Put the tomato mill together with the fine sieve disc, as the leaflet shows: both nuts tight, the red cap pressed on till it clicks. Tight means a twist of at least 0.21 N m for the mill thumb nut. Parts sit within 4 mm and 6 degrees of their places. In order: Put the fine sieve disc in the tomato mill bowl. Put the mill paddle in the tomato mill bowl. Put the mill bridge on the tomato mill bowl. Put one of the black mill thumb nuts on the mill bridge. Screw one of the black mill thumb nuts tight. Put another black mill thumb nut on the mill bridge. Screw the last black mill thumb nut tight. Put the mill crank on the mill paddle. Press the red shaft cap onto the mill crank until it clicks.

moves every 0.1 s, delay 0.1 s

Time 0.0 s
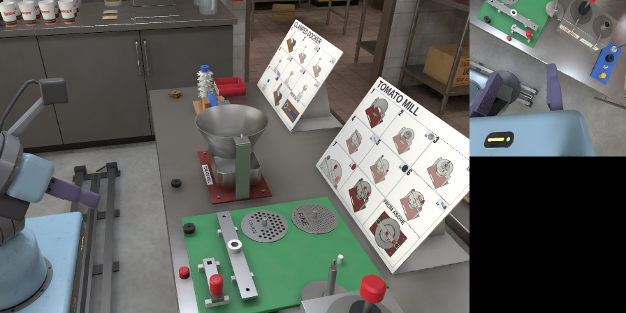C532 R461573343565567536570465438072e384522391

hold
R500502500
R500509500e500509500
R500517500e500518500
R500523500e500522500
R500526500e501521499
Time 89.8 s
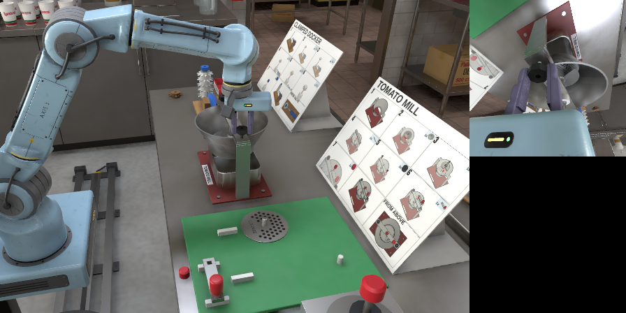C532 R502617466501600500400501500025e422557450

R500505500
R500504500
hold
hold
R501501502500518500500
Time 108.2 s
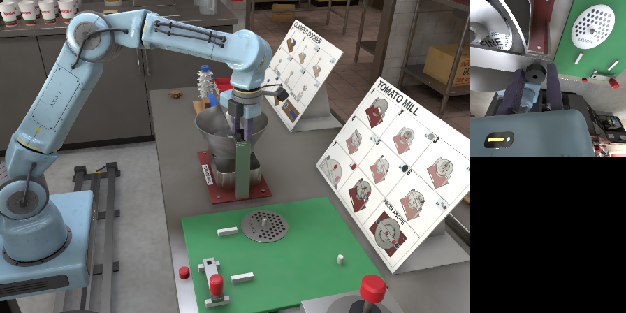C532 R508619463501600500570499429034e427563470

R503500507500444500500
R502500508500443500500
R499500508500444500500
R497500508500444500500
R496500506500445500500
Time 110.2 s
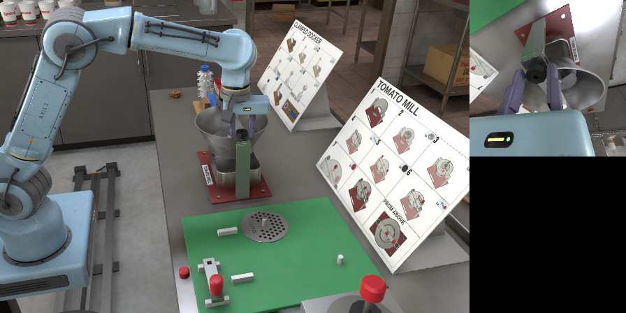C532 R501619466501600500401501485034e422557448

R503500494500456500500
R504500497500465500500
R504500499500476500500
R503500501500486500485
R502500501500494500500
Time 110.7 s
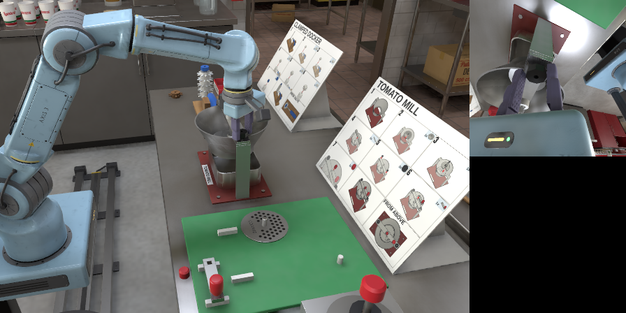C532 R503619463502600500436502423034e424558444

hold
R500500500
hold
hold
R498500501500518500490
R497500503500536500500
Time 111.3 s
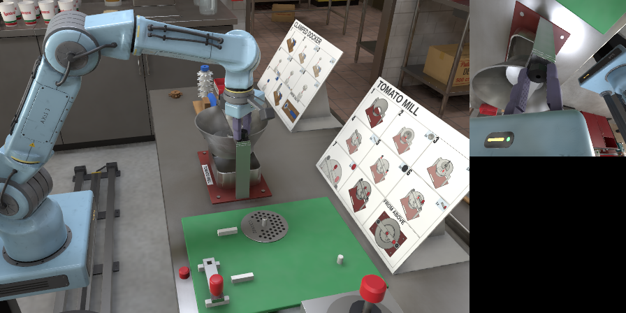C532 R503619464502600501440501420026e424558444

R497500504500545500500
R498500505500548500500
R499500505500550500500
R500500506500551500500
R501500506500550500500
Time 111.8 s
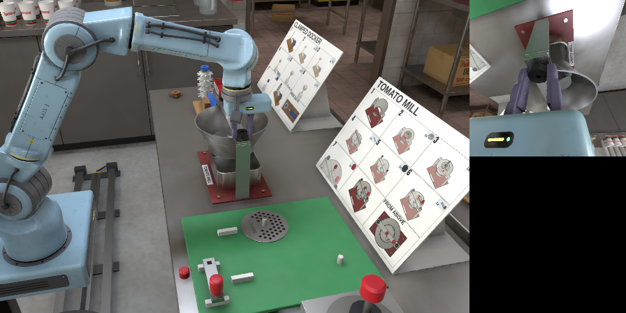C532 R502619466502600500401502489025e423557448

R502500505500551500500
R503500505501552500500
R504500504501554500500
R505500504500553500500
R506500502500552500500
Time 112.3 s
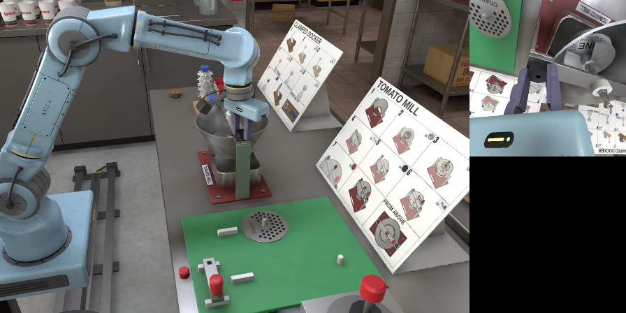C532 R503619468502600500435501576025e423558454

R506500501501552500500
R506500500501553500500
R506500499500554500500
R506500498500556500500
R506500496500556500500
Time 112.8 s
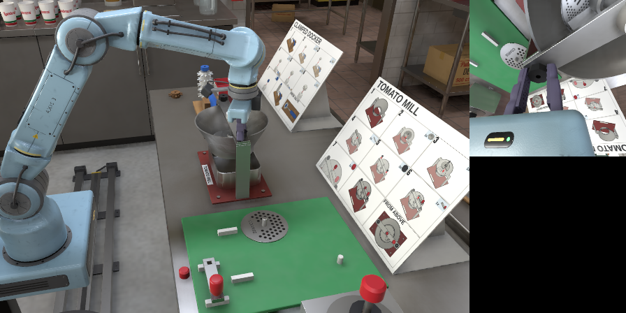C532 R506619469501600500528499596025e425560459

R505500495500555500500
R504500494501555500500
R503500494500555500500
R501500493500555500500
R500500493500555500500
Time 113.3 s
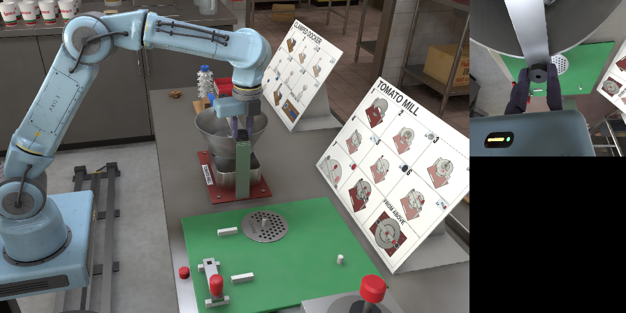C532 R508619467501600501597499524025e427561464

R499500493500556500500
R497500494500555500500
R496500495500556500500
R496500495500553500500
R495500497500548500500
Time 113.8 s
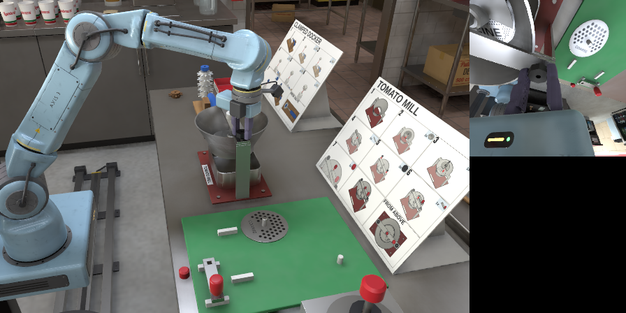C532 R508619464501600501577499437025e426562470

R496500498500539500500
R497500499500525500500
R498500499500515500510
R499500499500507500508
hold
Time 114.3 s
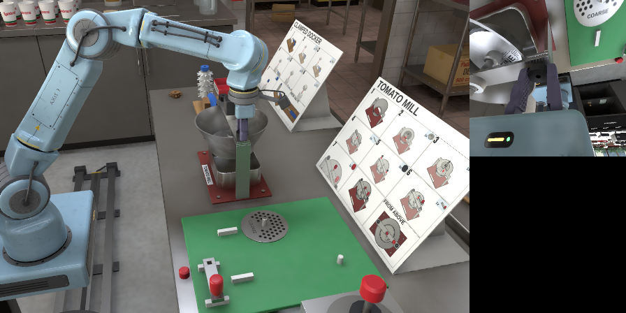C532 R506620463501600500516500401026e425563475

hold
R501500500500495500500
R503500499500483500500
R504500499500469500500
R505500501500456500500
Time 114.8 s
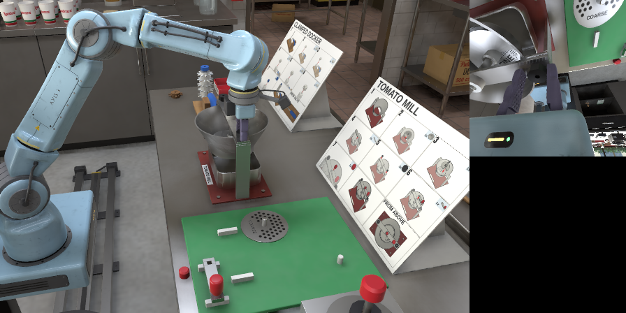C532 R506620463501600500525500403034e425563474

R506500503500447500500
R506500505500445500500
R505500507500444500500
R503500508500444500500
R501500508500443500500
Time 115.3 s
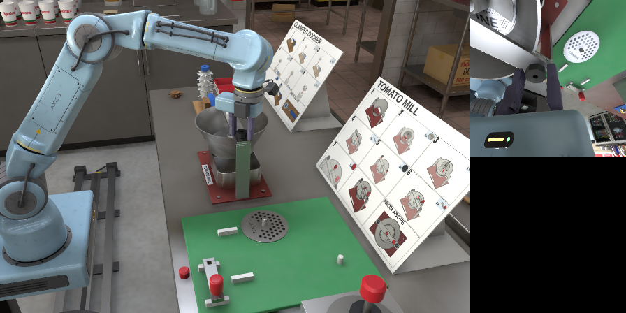C532 R509619465501600501593499463034e427562467

R499500507500444500500
R498500507500444500500
R496500507500445500500
R495499506500445500500
R494500505499444500500
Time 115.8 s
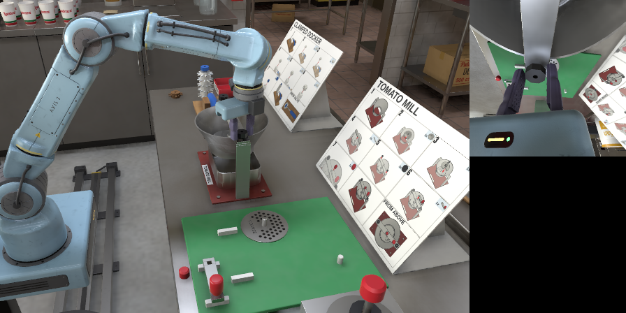C532 R508619469501600501578498563034e427561462

R493501503499444500500
R492500502500444500500
R492499500500445500500
R493500499500447500500
R493500497500448500500
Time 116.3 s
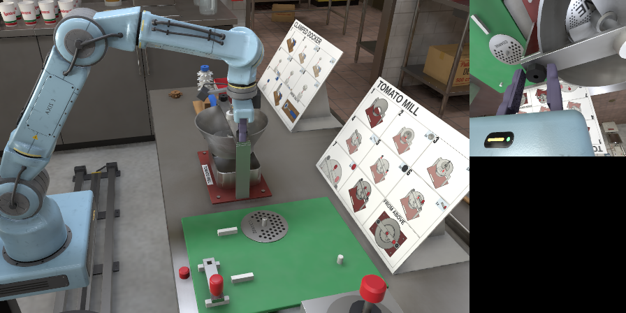C532 R505619470501600500484500599034e424559457

R494500496500448500500
R495500495500448500500
R496500494500449500500
R497500493500449500500
R498500493500449500500
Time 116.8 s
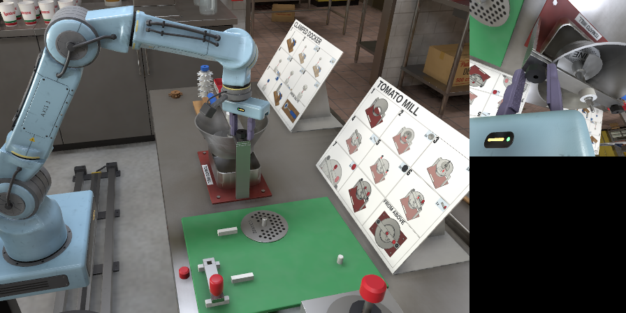C532 R502619468501600501409501542034e422557451

R500500493500449500500
R502500493500449500500
R503500493500451500500
R503500494500457500500
R503500497500465500500
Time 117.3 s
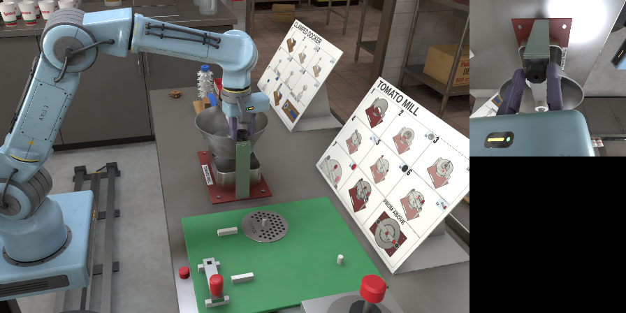C532 R502619464501600500413501450034e423557445

R504500500500476500500
R503500501500485500485
hold
hold
R500500500
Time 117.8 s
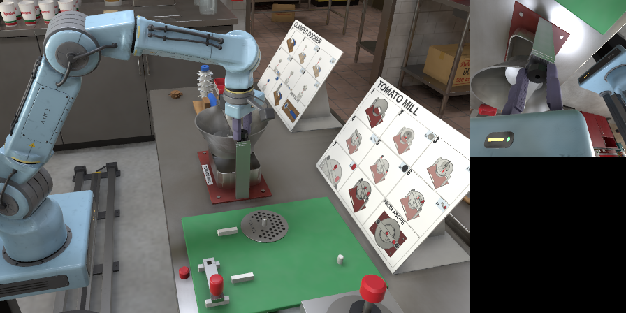C532 R503619463501600500440501420026e424558443

hold
hold
R499500501500518500490
R497500503500536500500
R497500504500545500500
R498500505500549500500
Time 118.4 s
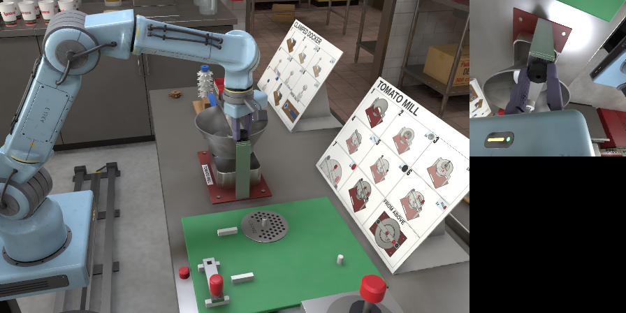C532 R503619464501600500421501438025e424558445

R499500506500551500500
R500500506500551500500
R501500506500552500500
R502500505500552500500
R503500505500552499500
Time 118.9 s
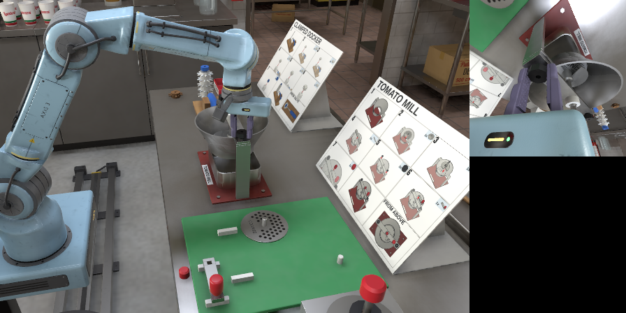C532 R502619467501600500402501518025e423557450

R504500504500552499500
R505500503500552500500
R506500502500554500500
R506500501500554500500
R506500500500554500500
